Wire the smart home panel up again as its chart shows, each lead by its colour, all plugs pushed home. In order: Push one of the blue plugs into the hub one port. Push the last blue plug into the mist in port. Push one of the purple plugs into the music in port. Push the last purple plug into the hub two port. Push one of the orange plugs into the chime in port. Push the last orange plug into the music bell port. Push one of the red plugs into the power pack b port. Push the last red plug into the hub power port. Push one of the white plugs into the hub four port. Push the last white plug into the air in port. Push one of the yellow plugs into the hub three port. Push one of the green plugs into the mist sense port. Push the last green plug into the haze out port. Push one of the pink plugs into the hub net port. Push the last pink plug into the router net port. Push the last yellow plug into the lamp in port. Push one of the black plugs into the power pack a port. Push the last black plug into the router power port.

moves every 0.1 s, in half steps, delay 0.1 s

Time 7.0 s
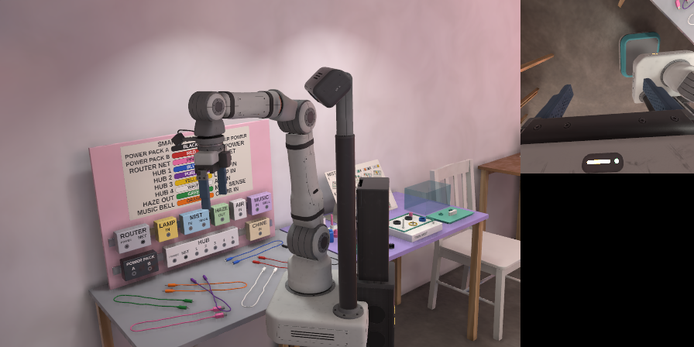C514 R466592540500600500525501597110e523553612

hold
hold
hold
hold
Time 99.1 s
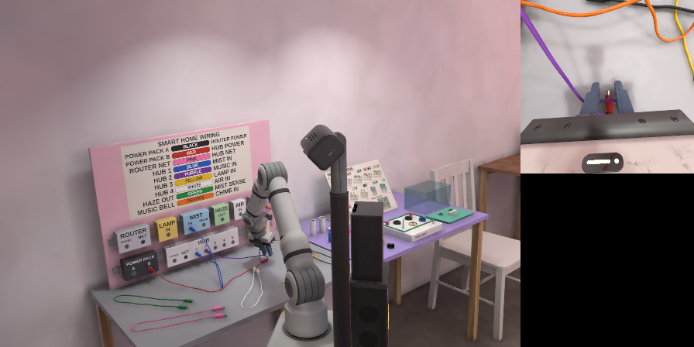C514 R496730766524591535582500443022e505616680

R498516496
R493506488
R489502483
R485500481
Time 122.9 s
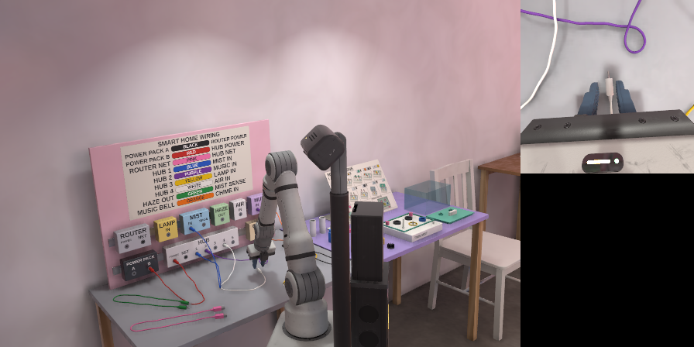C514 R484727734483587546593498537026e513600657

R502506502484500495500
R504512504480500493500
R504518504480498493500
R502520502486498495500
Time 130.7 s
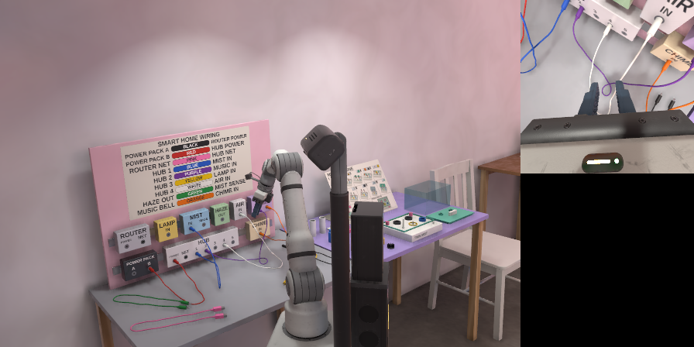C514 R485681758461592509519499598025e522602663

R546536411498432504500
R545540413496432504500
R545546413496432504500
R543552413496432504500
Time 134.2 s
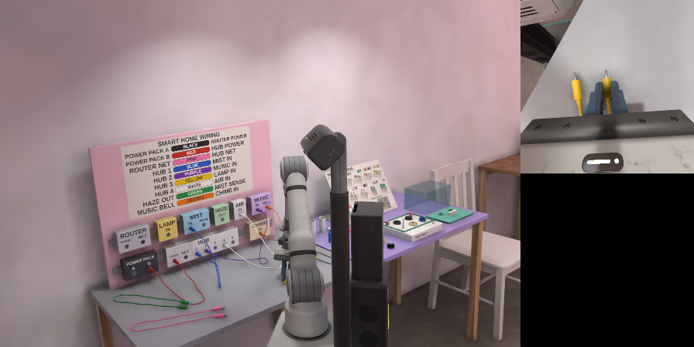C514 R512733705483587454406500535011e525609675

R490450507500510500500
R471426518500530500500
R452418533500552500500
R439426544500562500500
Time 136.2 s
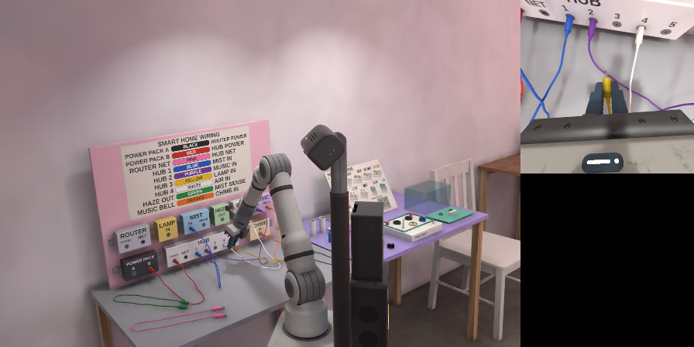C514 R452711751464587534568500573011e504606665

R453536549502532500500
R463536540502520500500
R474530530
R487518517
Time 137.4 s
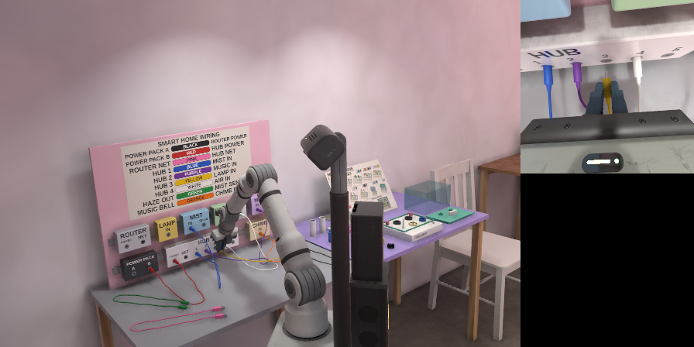C514 R440720765471587541581500559011e495616676

R491500513
R493500510
R493498510
R493498510
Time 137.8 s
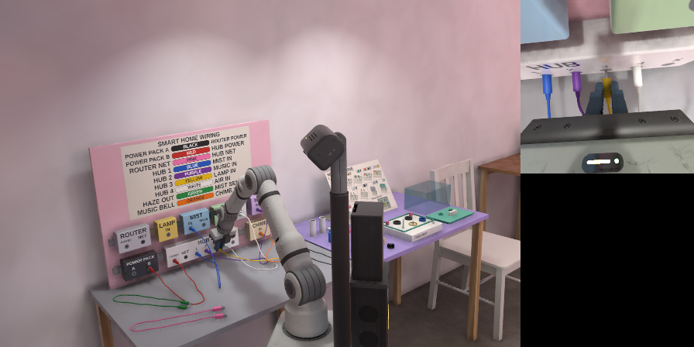C514 R439720768471587541581500559011e494617677

R491498513
R491498515
R491500513
R489500517
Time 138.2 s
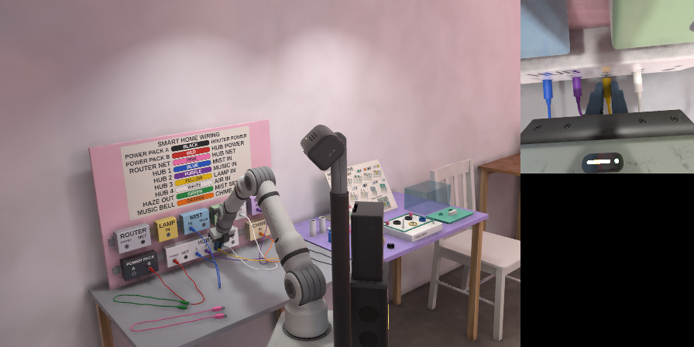C514 R438720769471587540581500559011e493619679

R487500519
hold
hold
R496498506
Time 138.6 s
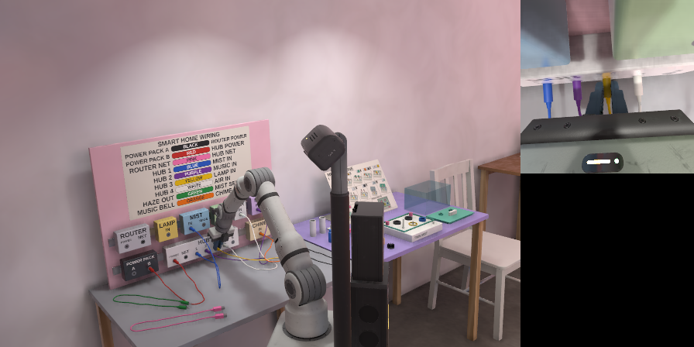C514 R437720770471587539581500559011e493620679

R500498500
R502498498
hold
hold
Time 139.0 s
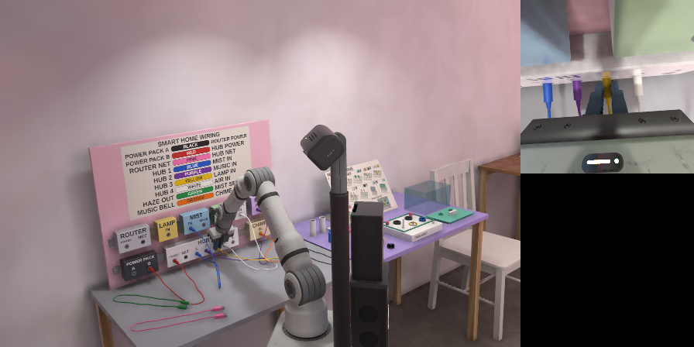C514 R437720770470586541581500559011e493619679

R502498498500500500515
hold
hold
hold
hold
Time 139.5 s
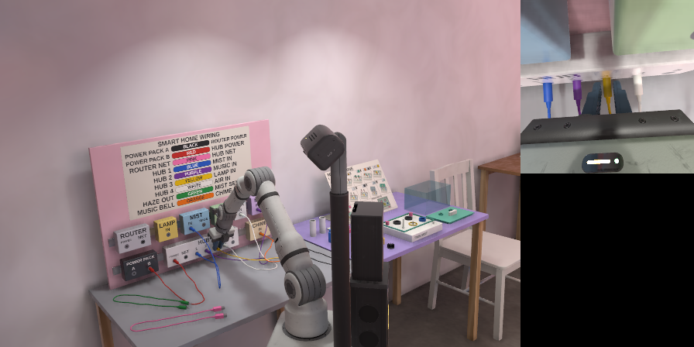C514 R437720770470586541581500559026e493619678

R500502500
hold
hold
hold
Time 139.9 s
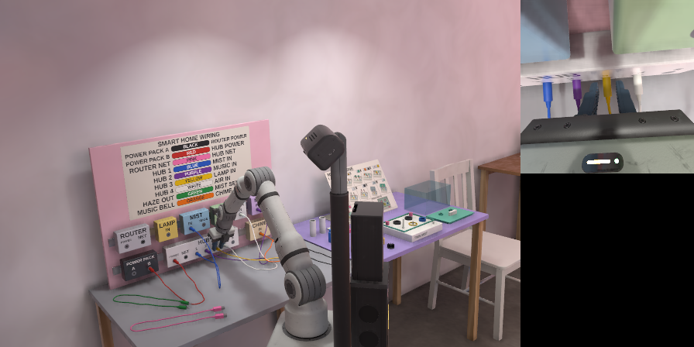C514 R437720770470586541581500559026e493619678

R507478490
R513456477500502500500
R517430459500514500500
R517420445500526500500
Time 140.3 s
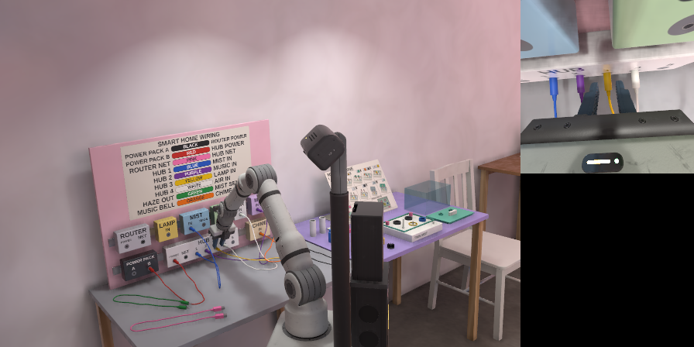C514 R439712766472586542583500556026e496613672

R514420437500536500500
R510430435500540500500
R502440434500542498500
R496446430500544498500
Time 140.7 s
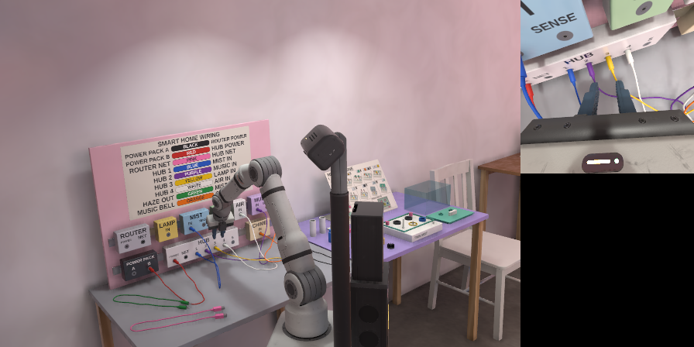C514 R441697752484586548595500531026e499604657

R489450425498550500500
R485458417498556500500
R480464413500562500500
R476472409500564500500
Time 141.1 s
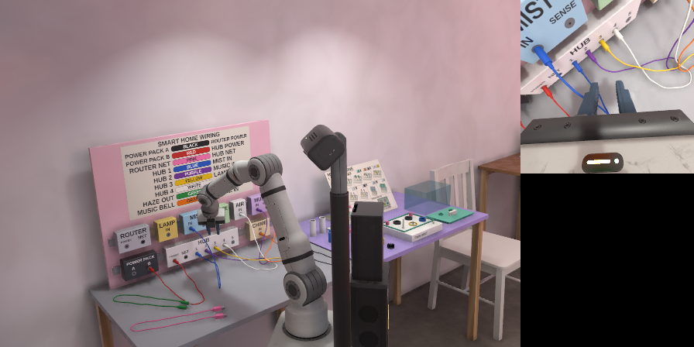C514 R438688735503586550600500493026e498600647

R472482410500564500500
R470490410498564500500
R468500412498564498500
R468506412498564498500
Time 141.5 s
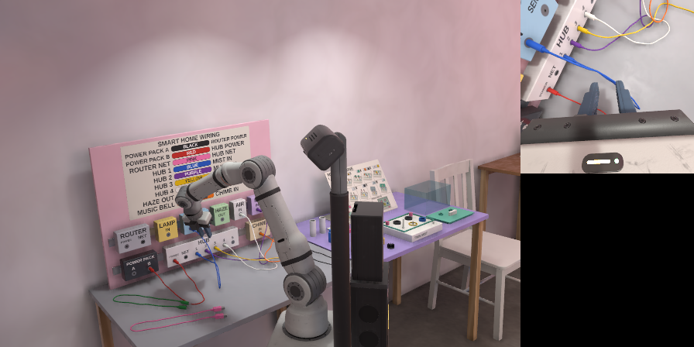C514 R432685717525586544586500450026e491602643

R466514412500564500500
R464522412500564500500
R464532414498564500500
R463540416498564500500
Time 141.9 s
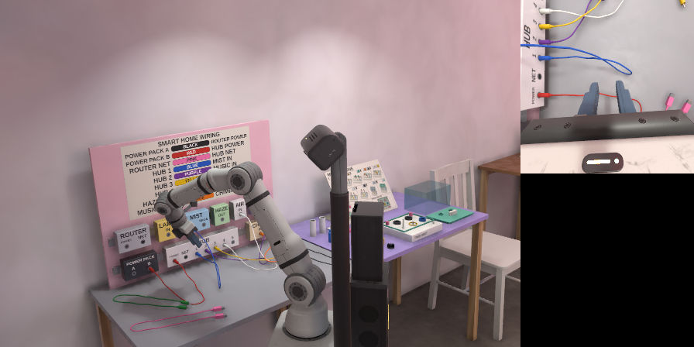C514 R425689699542586529555501417026e479607643

R465550416498564500500
R465562418498564500500
R467578424498562500500
R469592430500558502500
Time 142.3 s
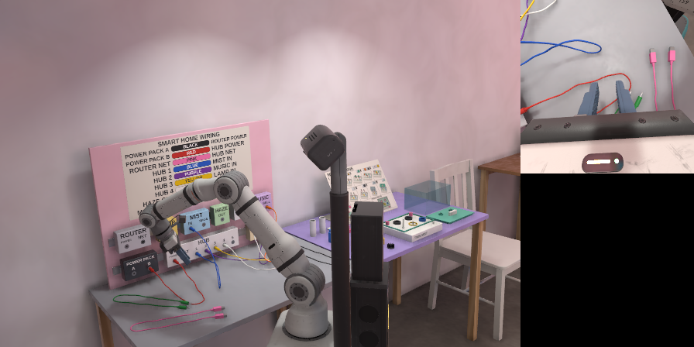C514 R418701682550586507513500401026e468615645

R474604446500548502500
R484602463498536500500
R491582481498520500500
R497556492500508502500
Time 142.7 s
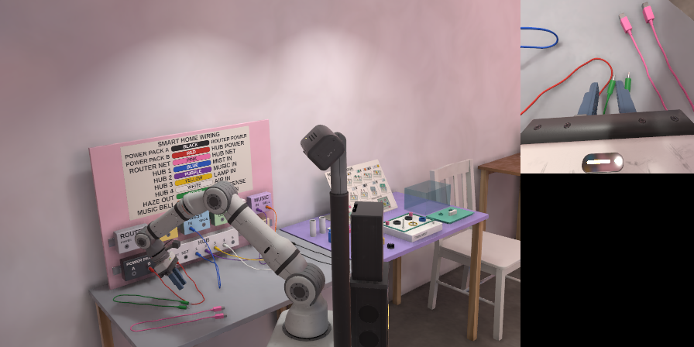C514 R414721674551586493486500401026e459624647

R500526496
hold
R500500500
hold
hold
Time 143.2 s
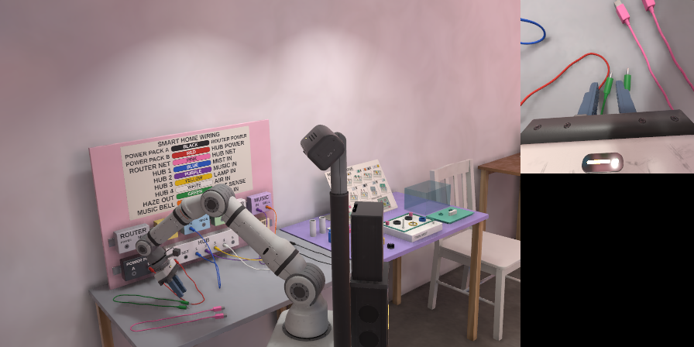C514 R414724673550587493486501401026e458625648

R500500500
R500506500498500498496
R500516500498500494500
R500526500499500492500
R500530500500500494500
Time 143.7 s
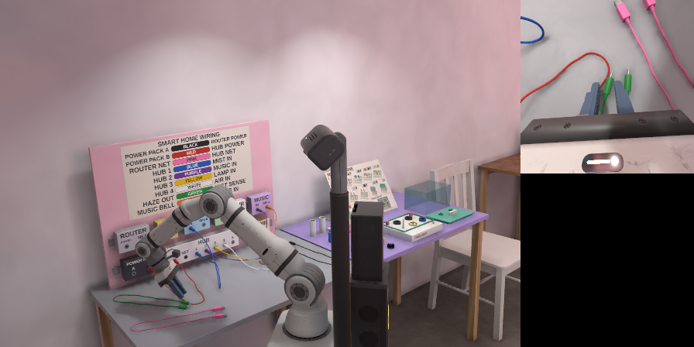C514 R414728673552585492486500401022e456628648

R502528500500500496500
R502524500
R500518498
R500510500
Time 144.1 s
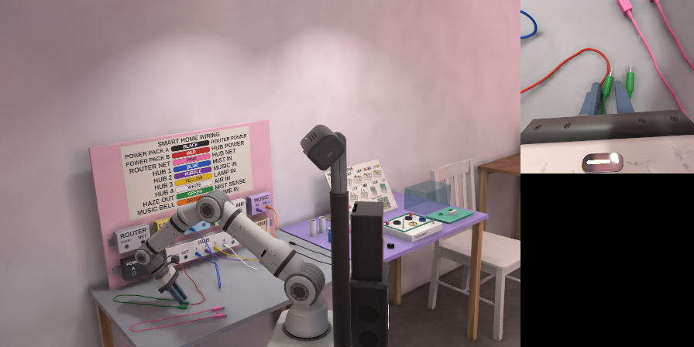C514 R414733673554584492486500401022e453631649

R500504500
R500504500500500500478
hold
hold
hold
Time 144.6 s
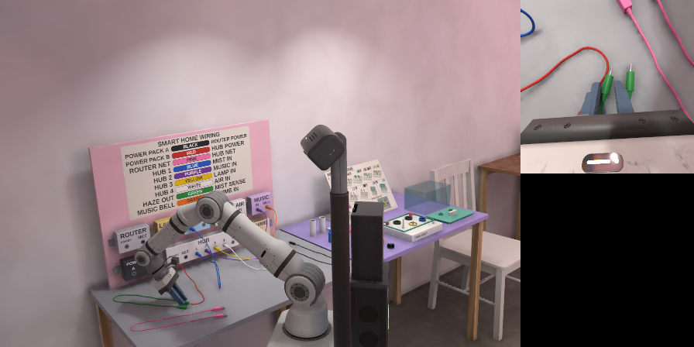C514 R414733673554584493486500401015e453632649

hold
hold
hold
hold
R502476504500496500500
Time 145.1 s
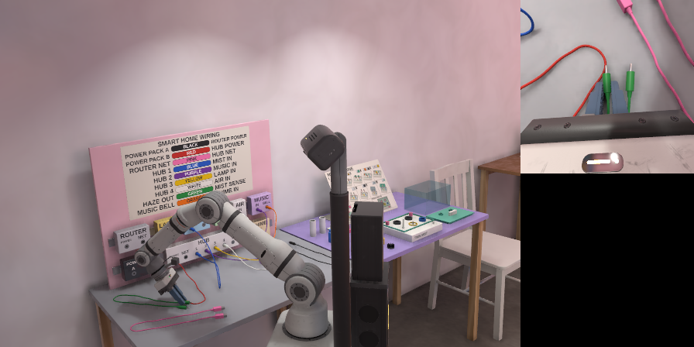C514 R414733673554584492486500401011e453632649

R506446508500490500500
R517414521500470500500
R528400532500448500500
R535402544500436500500
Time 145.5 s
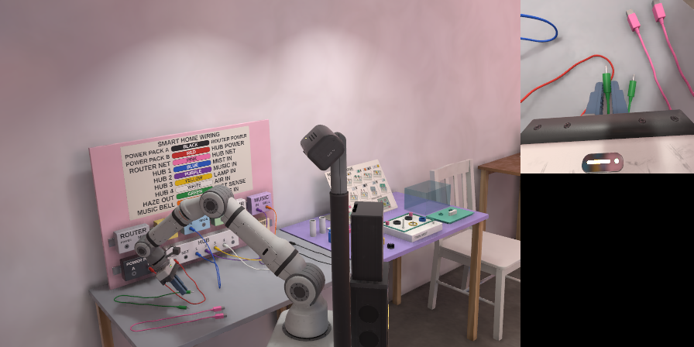C514 R417718677554584503506500400011e460622646

R539414550500434500500
R540430556500432500500
R540438556500432500500
R540446558500432500500
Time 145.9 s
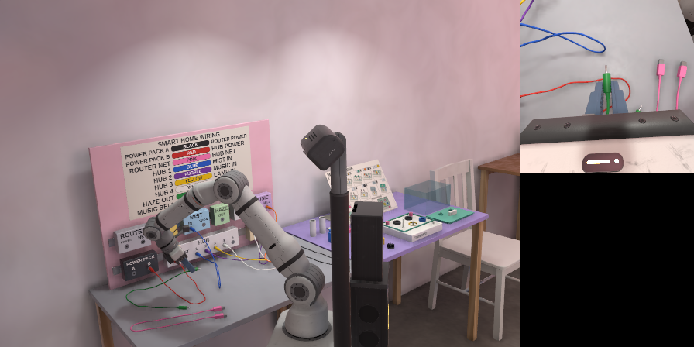C514 R425703688546584528552500415011e474610641

R540450560500434500500
R538456562500434500500
R536460562500432500500
R534466564500432500500
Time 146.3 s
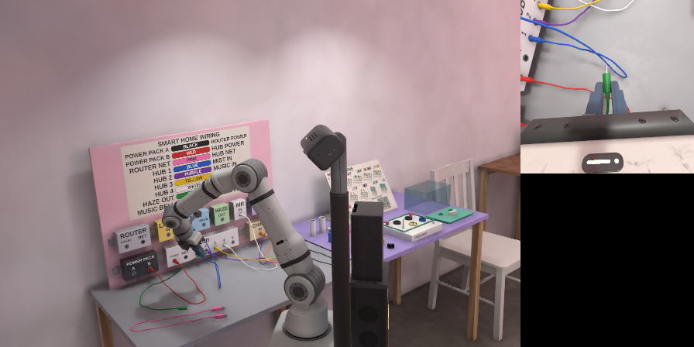C514 R433693701527584546586500449011e491601637

R532470568500432500500
R529472572500434500500
R527476576498434500500
R521482577498436500500
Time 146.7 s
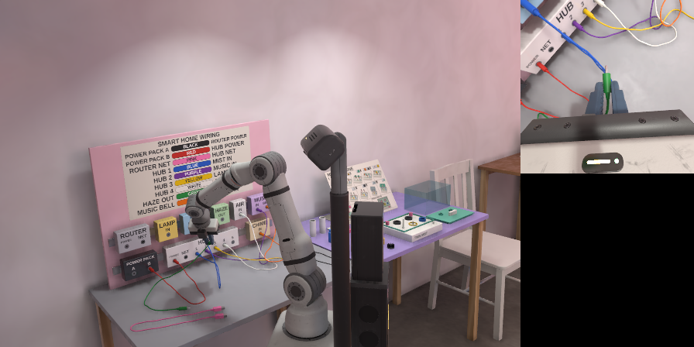C514 R440688716503585553600500495011e505596636

R515488577500440500500
R505492574500448500500
R498494570500452500500
R492500571502456500500
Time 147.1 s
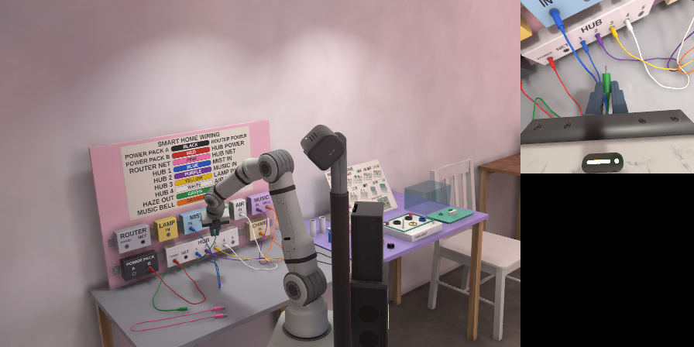C514 R441686731482585549594500534011e508596640

R487502573502460500500
R475508580500464500500
R465512582500468500500
R464512566500478500500
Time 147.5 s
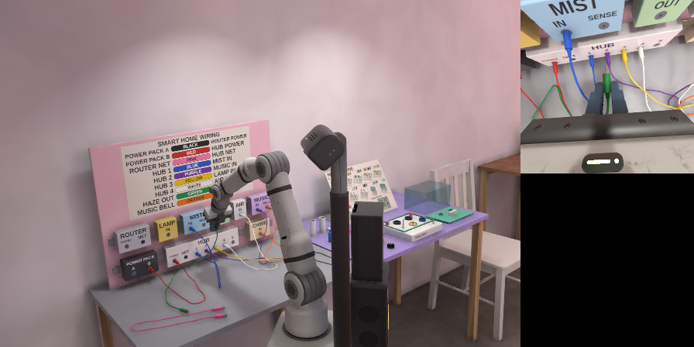C514 R437687747470585543582500557011e504601652

R471510546
R485504521
hold
R500498500
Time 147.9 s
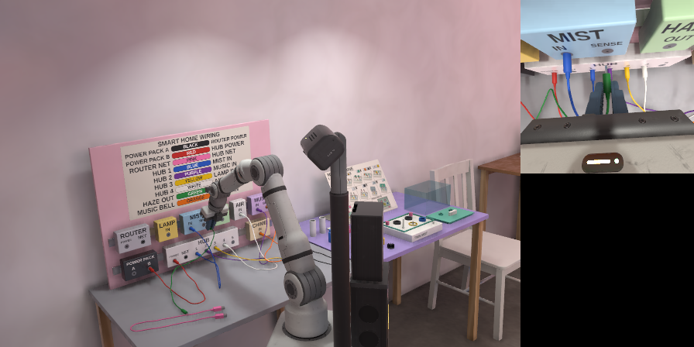C514 R433689754468585542580500560011e501604658

hold
hold
hold
R498502506
R495502516502500502500
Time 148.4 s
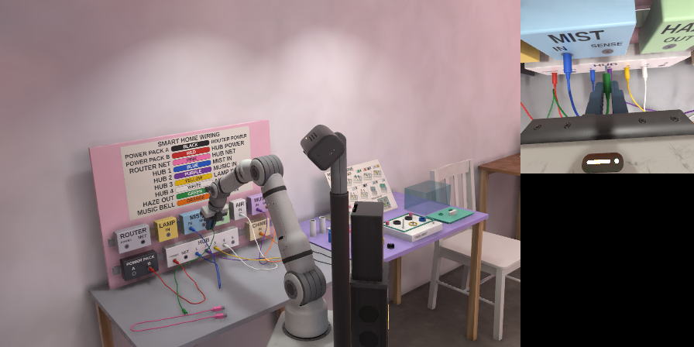C514 R433689754468585542580500560011e500604658

R491502521
R491500519
R491500515
R491500513
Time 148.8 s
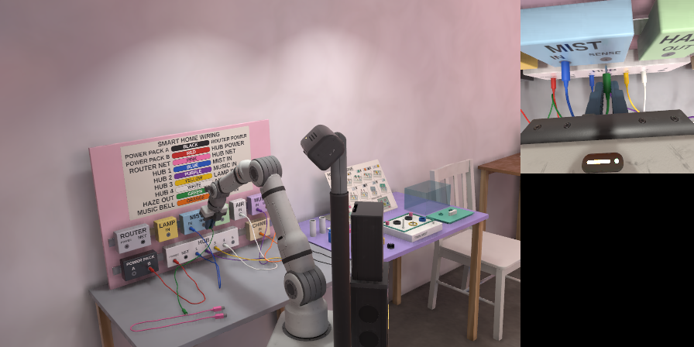C514 R431689758468584543580500560011e499606661

R493500510
R493500510
R493498510
R491500513
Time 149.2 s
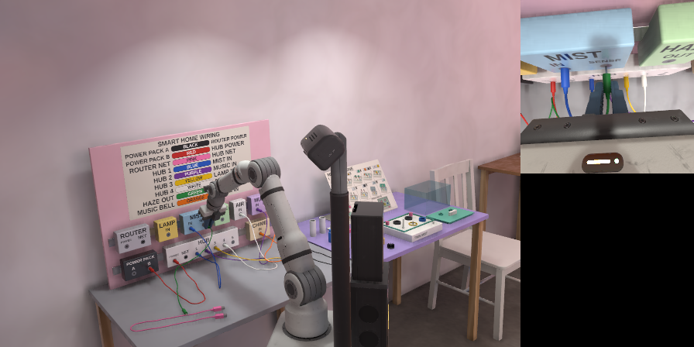C514 R430689760468585543580500560011e498607663

R491502513
R491502513
R489502515
R487502519
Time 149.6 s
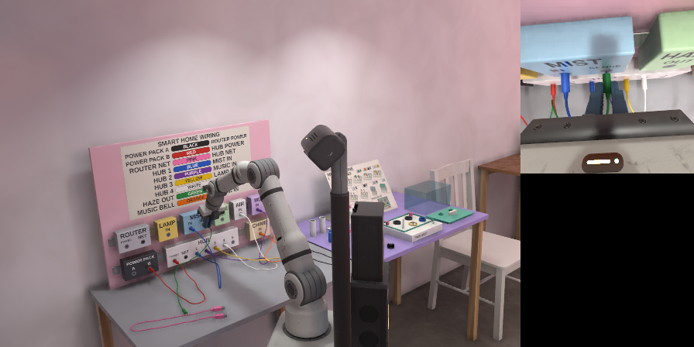C514 R429689761468585542580500560011e497608664

R487502517
R493502510
R496502504
R500502498
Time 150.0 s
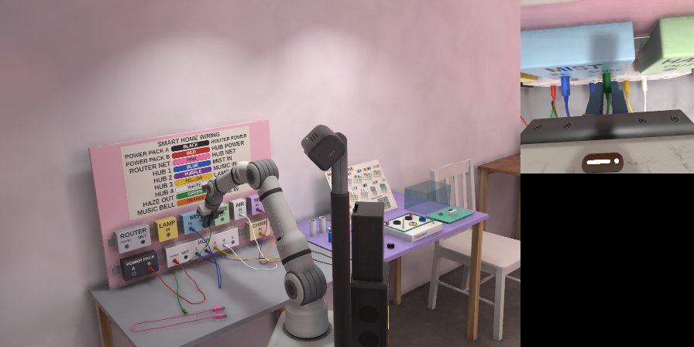C514 R428689762468585542580500560011e496608665

R502502498
hold
R502500498
hold
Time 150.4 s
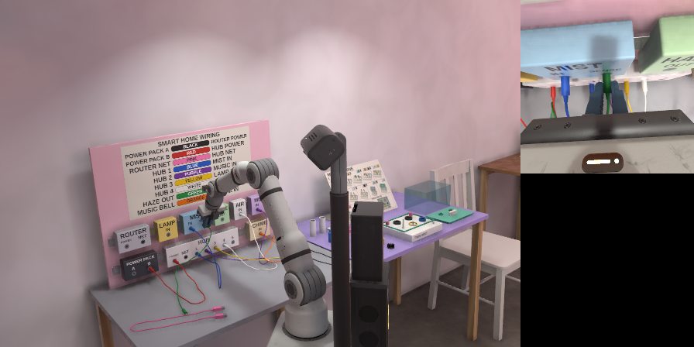C514 R428689762468584543580500560011e497608664

R502500498500500500514
hold
hold
hold
hold
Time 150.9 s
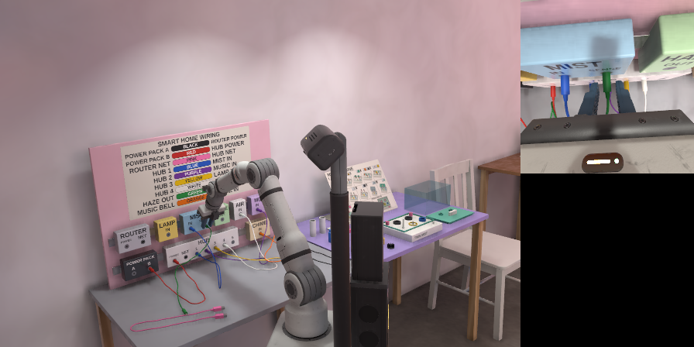C514 R429689761468584543580500560025e497608664

hold
R505482486500496500500
R512466469500490500500
R514456443500472500500
R511462425498454498500
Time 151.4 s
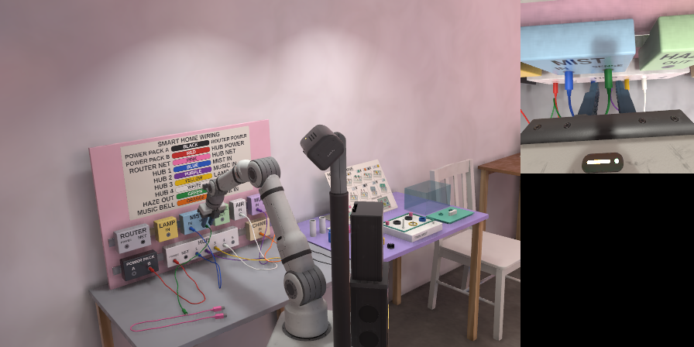C514 R430685757465584542576500564025e501604659

R503472416498442498500
R498484412498438500500
R496496412498436500500
R495502414498436500500
